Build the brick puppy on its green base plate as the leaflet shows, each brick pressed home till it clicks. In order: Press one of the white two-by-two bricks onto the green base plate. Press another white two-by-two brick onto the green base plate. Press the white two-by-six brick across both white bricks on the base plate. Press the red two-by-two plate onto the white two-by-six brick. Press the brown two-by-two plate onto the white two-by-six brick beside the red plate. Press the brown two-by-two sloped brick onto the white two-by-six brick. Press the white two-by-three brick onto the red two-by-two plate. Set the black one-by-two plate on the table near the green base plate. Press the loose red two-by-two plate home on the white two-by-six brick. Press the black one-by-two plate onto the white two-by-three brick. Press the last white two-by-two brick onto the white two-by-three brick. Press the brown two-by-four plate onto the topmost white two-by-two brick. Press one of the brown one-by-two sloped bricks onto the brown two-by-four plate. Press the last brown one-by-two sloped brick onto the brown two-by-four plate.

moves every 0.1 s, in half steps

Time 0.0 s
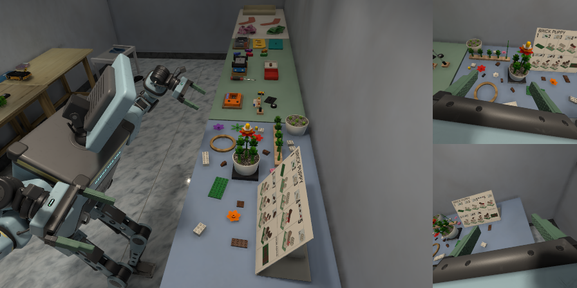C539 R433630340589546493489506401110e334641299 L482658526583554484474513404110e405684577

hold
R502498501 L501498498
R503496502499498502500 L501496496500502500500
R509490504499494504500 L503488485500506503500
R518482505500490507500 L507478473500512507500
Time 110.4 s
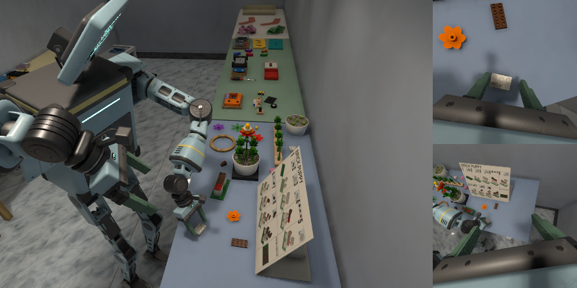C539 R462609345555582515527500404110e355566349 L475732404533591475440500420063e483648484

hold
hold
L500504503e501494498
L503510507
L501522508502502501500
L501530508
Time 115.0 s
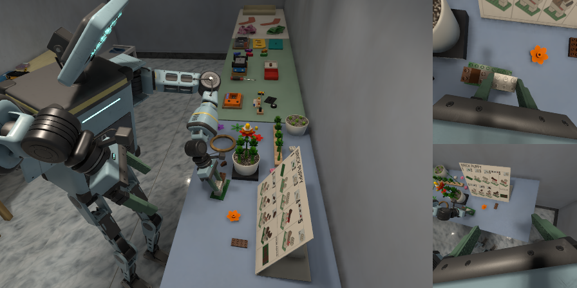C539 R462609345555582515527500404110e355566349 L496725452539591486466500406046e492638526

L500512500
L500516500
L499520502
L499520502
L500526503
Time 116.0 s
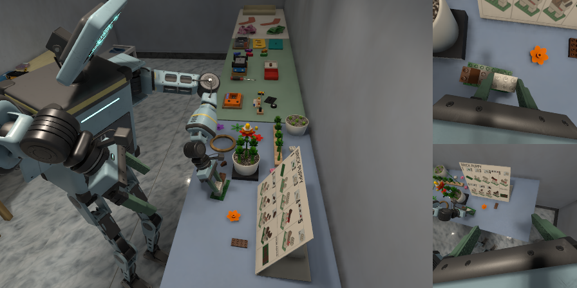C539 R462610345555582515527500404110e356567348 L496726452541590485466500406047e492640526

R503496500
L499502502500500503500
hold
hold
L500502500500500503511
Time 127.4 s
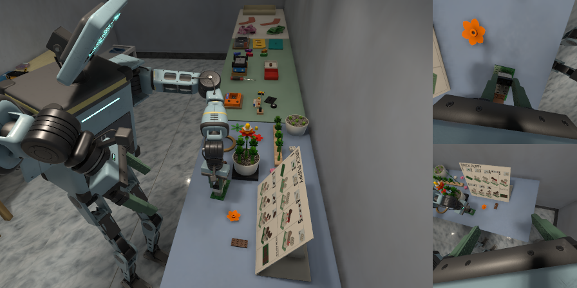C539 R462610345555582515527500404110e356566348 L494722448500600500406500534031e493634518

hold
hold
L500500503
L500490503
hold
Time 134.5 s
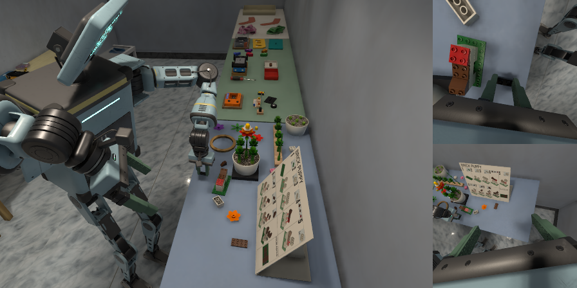C539 R462610345555582515527500404110e355566348 L479730477500600500406500533031e489635542

L490542552
L493544531
L500536514
L499526504
L500514500
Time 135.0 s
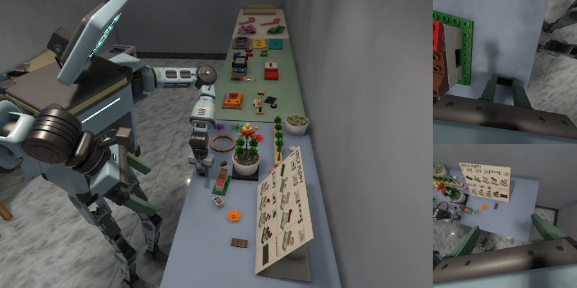C539 R462610345555582515527500404110e355566348 L478739483499600500406500533031e487639546

L500506500
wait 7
L498498499
hold
hold
hold
L500502500
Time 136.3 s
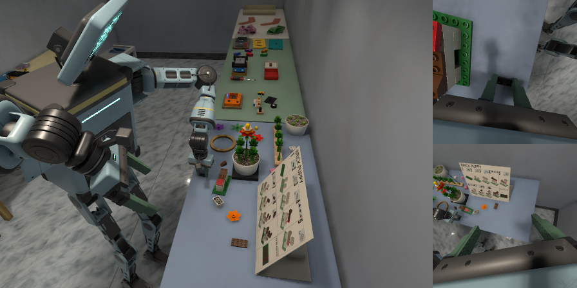C539 R462610345555582515527500404110e356566348 L477739483500600500406500533031e487639546

L500506500
L500508500
L500508500
L500506500
L500506500
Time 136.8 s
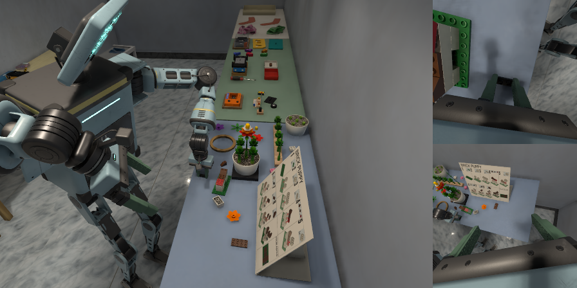C539 R462610345555582515527500404110e356566348 L478741483499600500406500533031e487640546

L500506500
L500500500
hold
hold
hold
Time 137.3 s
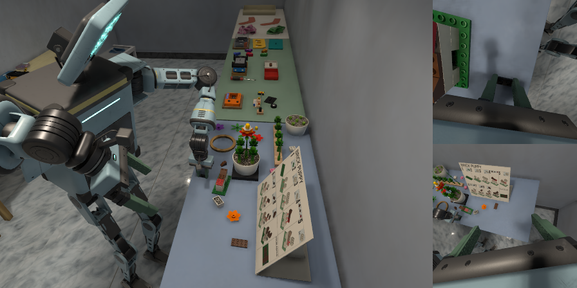C539 R462610345555582515527500404110e356566348 L478741483499600500406500533031e487640546

hold
hold
L500500500500500500514
hold
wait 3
L500498500
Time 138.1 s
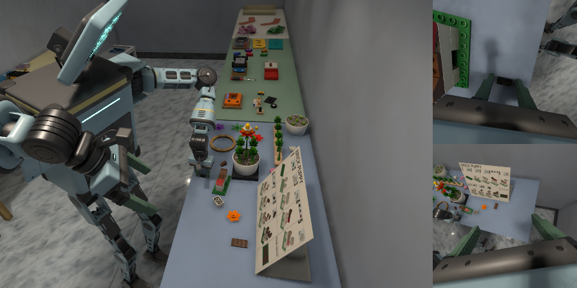C539 R462610345555582515527500404110e356566348 L478741483499600500406500533045e487640546

L500492500
L501480498
L507468493
L516452484
L526440474500500500460
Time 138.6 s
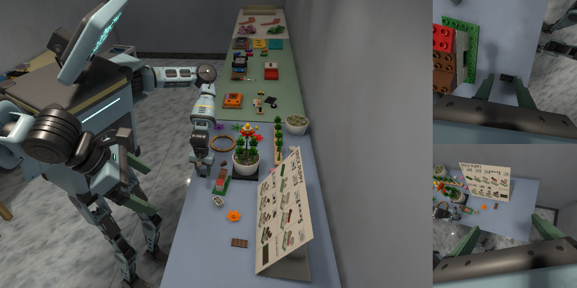C539 R462610345555582515527500404110e356566348 L479734482500600500406500533045e487637547

L539438459500498500460
L551444448500500500460
L558458443500500500470e518476454
L559472441e516482445
L551490448
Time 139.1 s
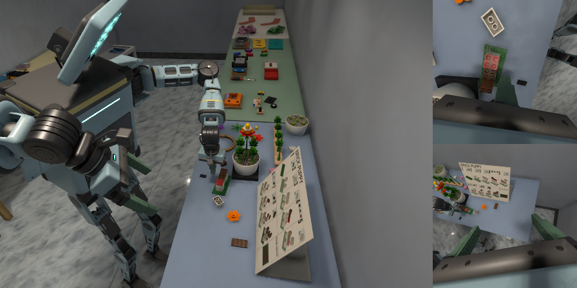C539 R462610345555582515527500404110e356566348 L493721468500600500405500533000e491630537

L538504460
L522516479
L511516491
L504512498
L501508498
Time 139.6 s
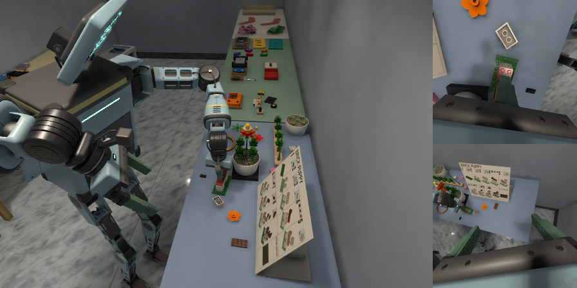C539 R462610345555582515527500404110e356566349 L498723462500600500405500533000e492632531

L500504500
hold
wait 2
L500502500
L500508500501500498500
L500512500
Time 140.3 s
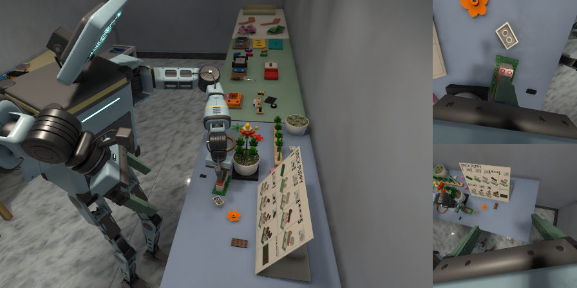C539 R462610345555582515527500404110e356566349 L498725462500600500405500532000e492633530

L500512500
L500510500
L500510500
L500512500
L500512500
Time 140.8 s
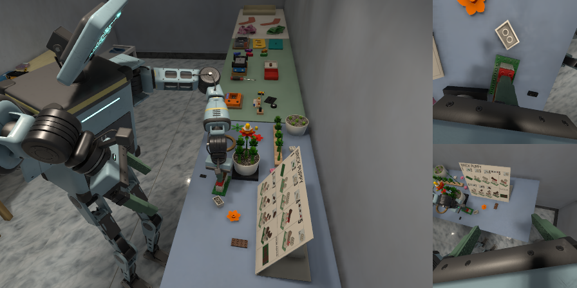C539 R462610345555582515527500404110e356566349 L498727462501600500405500532000e492634529

L500514500
L499516502
L500520503
L500524503
L500530503
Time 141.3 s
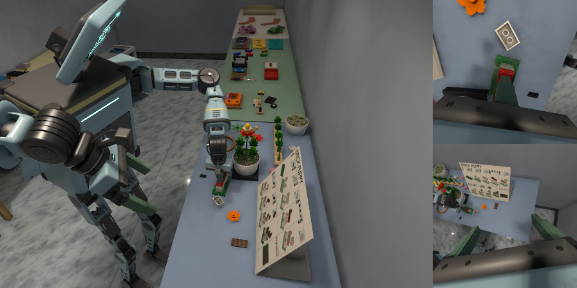C539 R461610345555582515527500404110e356566349 L498728461501600500405501532000e492635529

L502502501
R506500499
L503502500
L499502502
hold
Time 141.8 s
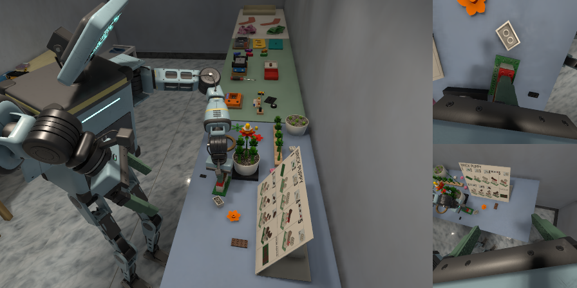C539 R462610345555582515527500404110e356566348 L499728461500600500405500532000e492635529

hold
hold
L499502502
hold
L499500502
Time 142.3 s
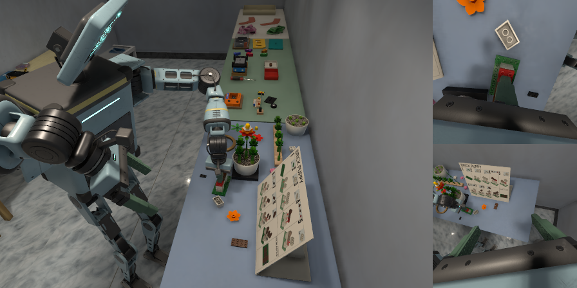C539 R462610345555582515527500404110e356566348 L498728462500600500405500532000e492635529

L500496500
L501488498500502500500
L500480497501504498500
L497476493507506497500
L498478489511510495500
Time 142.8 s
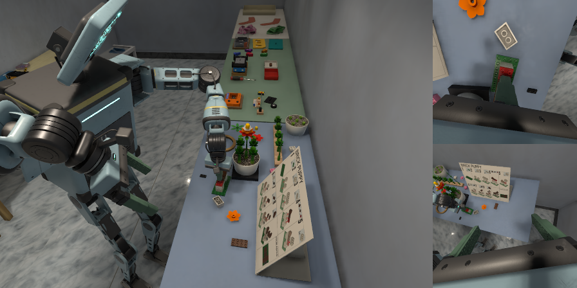C539 R462610345555582515527500404110e356566349 L498723461502600503407501536000e492633529

L497486483515516493500
L497494480519520491500
L496500478521522491500
L495502477522524489540
L496502478522524486540
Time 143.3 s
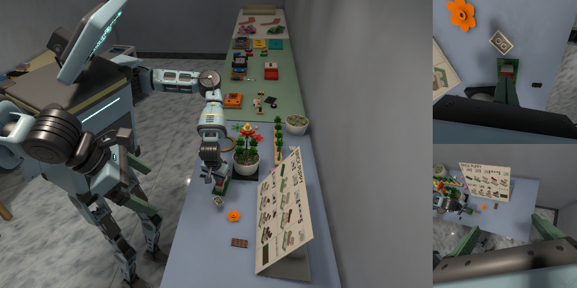C539 R462610345555582515527500404110e356566349 L497722455514597520416501555008e493631514

L497500476520522485540
L497502476519522487540
L497502476519524487538
L497504476519524484500
L499506477517522483500
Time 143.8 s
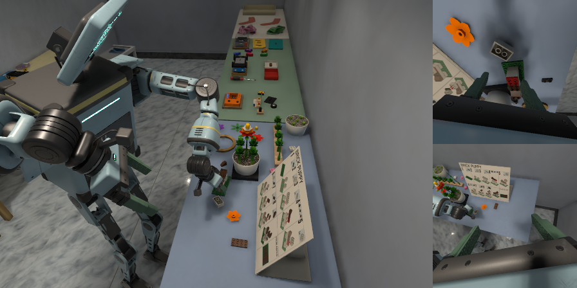C539 R462610345555582515527500404110e356566349 L496723449534589531430501572068e491632497

L498510479517524483500e483502441
L499512480515524482500
L502514480514522480500
L501516481514522480500e479528461
L500520483514520483500e482538473
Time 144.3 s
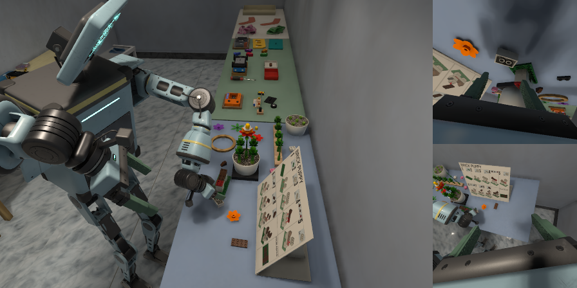C539 R462610345555582515527500404110e356566349 L496727443556576533448501585068e485635483

L499522487509516487500e483536478
R500502500 L499522492506510492500e488530486
L500516493505506493500e492524494
L498514499e496522502
L500508500e500514507
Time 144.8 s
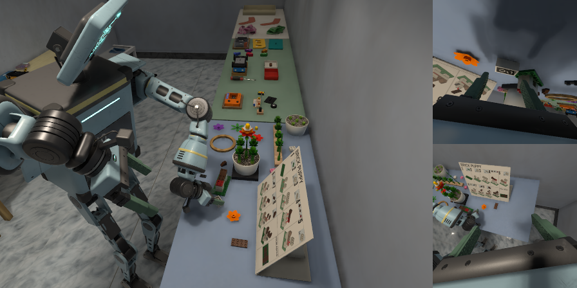C539 R462610345555582515527500404110e356566348 L496731441563570532454500589068e482643480

Le500506507
hold
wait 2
L500502500
L498504499500500503500
L498508499
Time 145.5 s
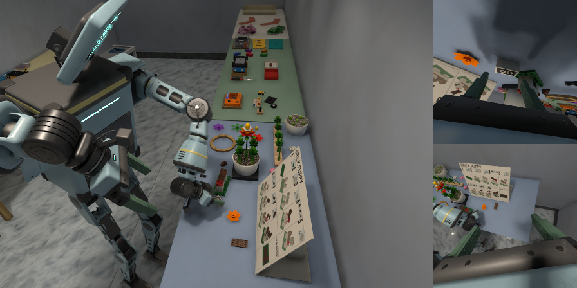C539 R462610345555582515527500404110e356566349 L496732441562571532454500589068e482645481

L500508497
L500510500
L500510500
L500512500
L500510500
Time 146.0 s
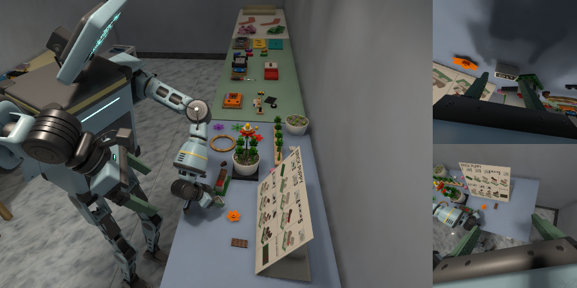C539 R462610345555582515527500404110e356566349 L496734441562571532454500589068e481646480

L500510500
L500510500
L500512500
L500510500
L500510500
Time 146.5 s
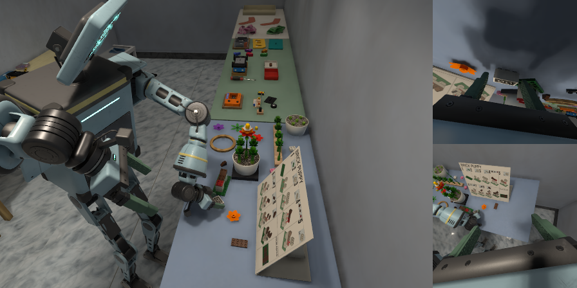C539 R462610345555582515527500404110e356566349 L496738441562571533454500589068e480648480

L500510500
L500508500
L500506500
hold
hold
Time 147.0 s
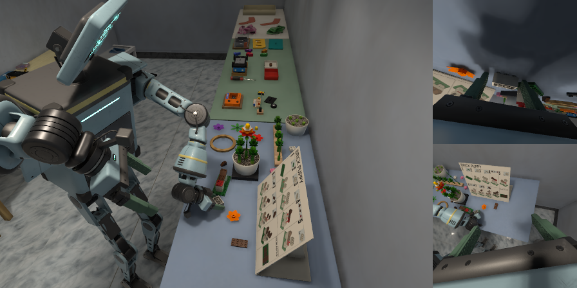C539 R462610345555582515527500404110e356566349 L496740441562571532454500589068e480650480

hold
L500500500500500500460
L500500500500500500460
L500500500500500500460
L500500500500500500460
L500500500500500500490
L500500500500500500490
L500498500500500500490
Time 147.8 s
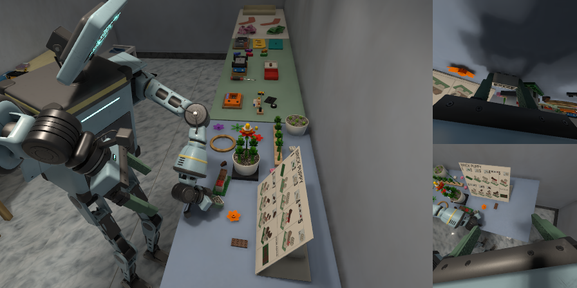C539 R462610345555582515527500404110e356566349 L496740441562571532454500589047e480650480

L500496500
L500490500
L500482500499500502500
L497478498495498507500
L493480495491496513500
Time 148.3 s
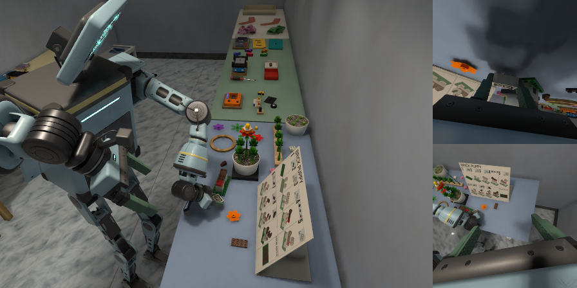C539 R462610345555582515527500404110e356566349 L496736441560573532454500589047e481647481

L493484493489494519500
L491492491486494524500
L488500489483492527500
L488502489482492529500
L486502488481492531500
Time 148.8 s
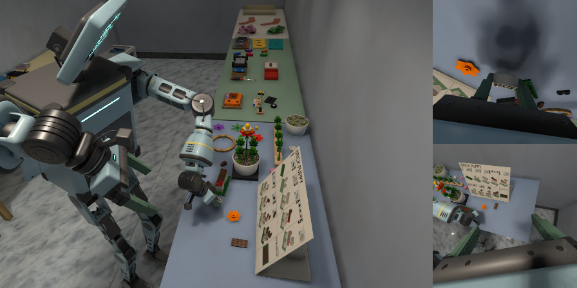C539 R462610345555582515527500404110e356566348 L493734438540589524448500585047e486644489

L488502486479492529500
L488504486479492529500
L486504488478492528500
L488502486478492528500
L488500486478492528500
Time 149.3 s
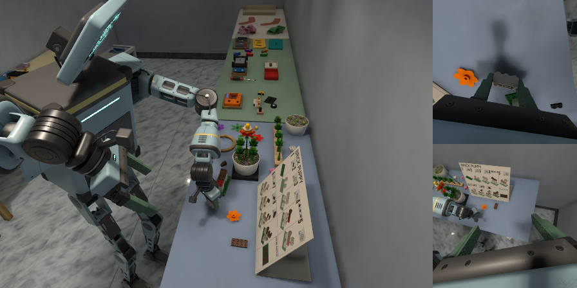C539 R462610345555582515527500404110e356566348 L489734435512599507441501581047e489645500

L488502486478492528500
L488502486476492527500
L489500485477492525500
L488500486477492525500
L486500485476492527500
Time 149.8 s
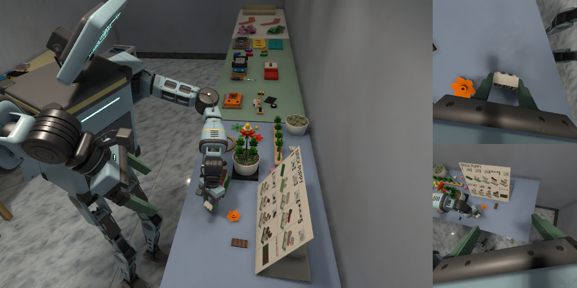C539 R462610345555582515527500404110e356566349 L486734431486598486435501576047e489650510

L487500484476492527500
L489500485476492524500
L489500485476494524500
L490500486474492526500
L490500486473492525500
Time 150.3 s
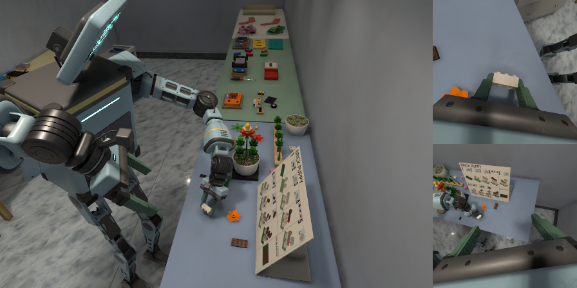C539 R462610345555582515527500404110e356566349 L482734426464586463429501571047e486658517

L491504489476492520500
L492508490480494518500
L494510491485496514500
L496514495490496510500
L497514498
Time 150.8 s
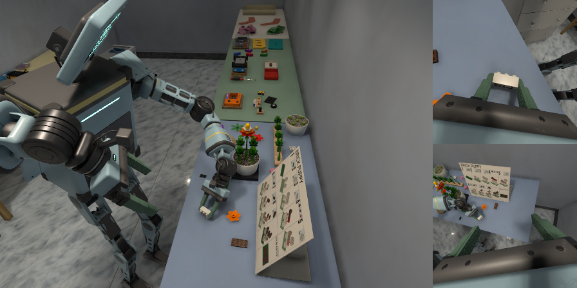C539 R462610345555582515527500404110e356566349 L481736424454572448425500567047e482666520

L498508499499500502500
L500504500
L500502500
hold
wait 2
L500502500
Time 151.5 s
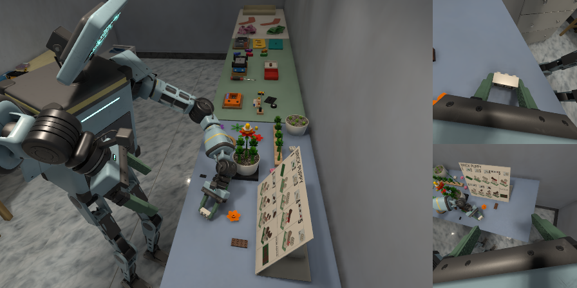C539 R462610345555582515527500404110e356566349 L480737423453571447425500566047e482667520

L500504500
L500508500
L500510500
L499500502
hold
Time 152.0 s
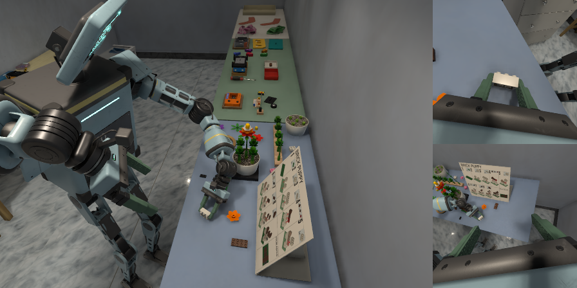C539 R462610345555582515527500404110e356566349 L480738423453571447425500566047e481668520

hold
hold
hold
hold
L500500500500500500521
hold
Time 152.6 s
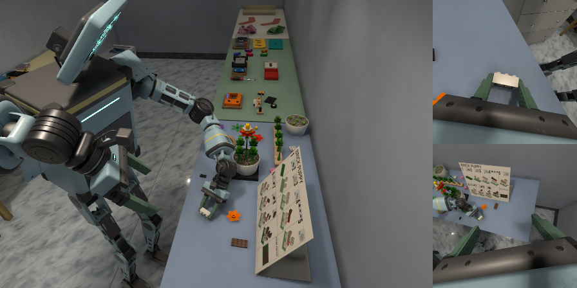C539 R462610345555582515527500404110e356566349 L480738423453571447425500567047e481667520

hold
hold
hold
L500496500
L500492500
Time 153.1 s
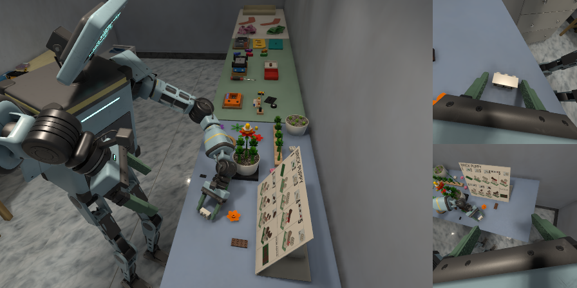C539 R462610345555582515527500404110e356566349 L480737423453571447425500567068e482667520

L500484500501500498500
L500478500505500496500
L502474501509500491500
L501474498514500488500
L500480500522500483500
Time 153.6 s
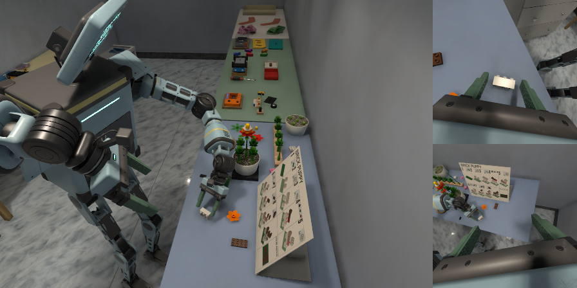C539 R462610345555582515527500404110e356566349 L480731424459579454425501566068e485661520

L502484501527500480500
L503488502527500475500
L502488501527500475500
L502488501529500476500
L502490501529500476500
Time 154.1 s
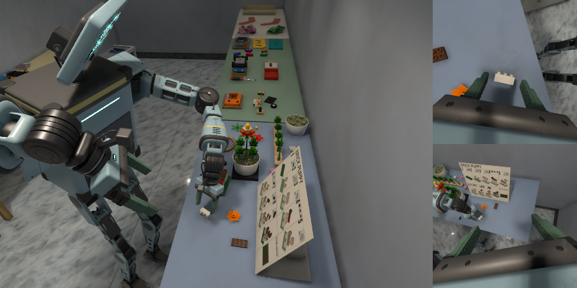C539 R462610345555582515527500404110e356566349 L481728424480595477425501567068e489650512

L500494500528500478500
L498498499527500480500
L501506496524500480500
L499512494521500481500
L497512493523500482500
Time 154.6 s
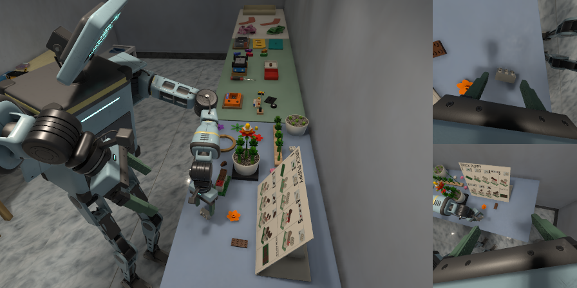C539 R462610345555582515527500404110e356566349 L481729424500600499425501567068e488645498

L498508496524500480500
L498502499526500477500
L502496501527500475500
L502492501529500476500e474486436
L500492503529500476500
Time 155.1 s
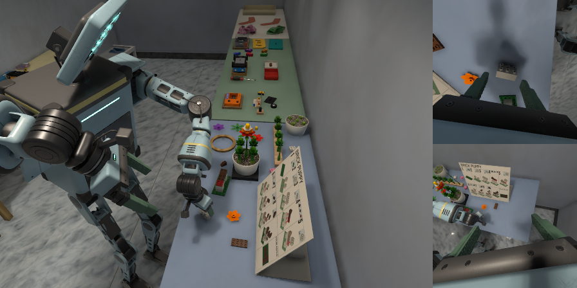C539 R462610345555582515527500404110e356566349 L481729424520596521426500567068e483643481

L499492502529500476500
L499494502529500476500
L502494501529500476500
L502494501526500477500
L500498500522500479500
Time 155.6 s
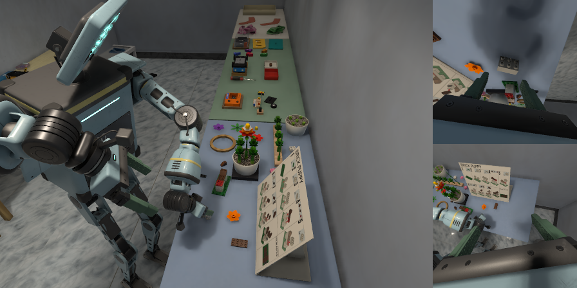C539 R462610345555582515527500404110e356566349 L481727424542578546425500567068e472645466

L497504500519500484500
L497510500512500489500
L500512500506502495500
L502510501
L500504500501500498500
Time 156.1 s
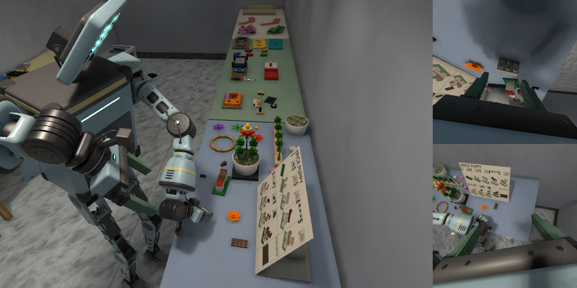C539 R462610345555582515527500404110e356566349 L481730424547571552426500567068e465649460

L500502500
hold
hold
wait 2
L500502503
L501504506500502503500
